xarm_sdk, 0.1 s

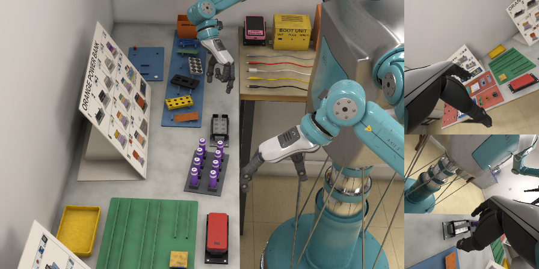R 384 -217 945, 16 23 -96, -52 85 12, 45, tips 15 7 124, 15 91 126, 6 43 74. L 393 409 1179, 0 0 -100, -100 0 0, 96, tips 15 12 123, 21 -106 124, 4 -106 125. Base. Camera 664 1146 1997, -12 -73 -67, -99 16 1
right.set_servo_cartesian([383.5, -216.6, 945.0, 173.1, 14.6, -150.4])
right.set_gripper_position(400)
right.move_thumb(14.9, 7.2, 124.3)
right.move_index(15.0, 91.2, 125.6)
right.move_middle(5.9, 43.5, 74.1)
left.set_servo_cartesian([393.5, 409.2, 1179.3, -179.9, 0.0, -90.0])
left.set_gripper_position(850)
left.move_thumb(15.1, 11.9, 123.1)
left.move_index(21.2, -105.6, 124.3)
left.move_middle(4.1, -106.2, 125.3)
base.move(0.0, 0.0, 0.0)

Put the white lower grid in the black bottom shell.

right.set_servo_cartesian([388.3, -255.4, 936.0, 173.1, 14.6, -159.9])
right.set_gripper_position(245)
right.move_thumb(14.9, 22.2, 124.3)
right.move_index(15.0, 80.2, 125.6)
right.move_middle(5.9, 43.5, 74.0)
left.set_servo_cartesian([393.5, 409.1, 1179.4, -180.0, 0.0, -90.0])
base.move(-0.1, 0.0, 0.0)
